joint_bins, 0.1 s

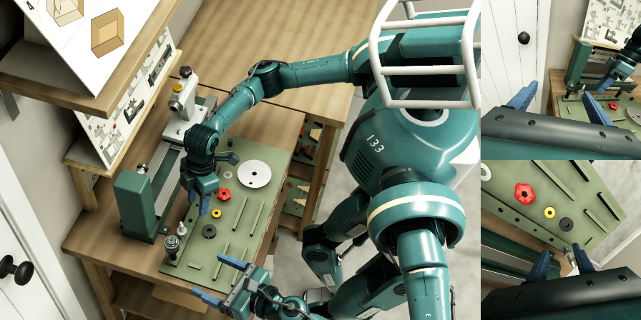R joints 65 12 -67 83 66 -89 29, 493 26 113, 5 22 -97, -57 81 15, 44. L joints -30 80 4 131 -16 -10 -97, 445 257 196, 83 -49 -26, -51 -86 -1, 86. Torso joints 451. Base. Camera 406 776 1324, -1 -59 -80, -100 -3 4

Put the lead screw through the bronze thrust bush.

138 109 118 96 132 127 114 103 128 128 128 128 128 128 128 199 128 128 128 128
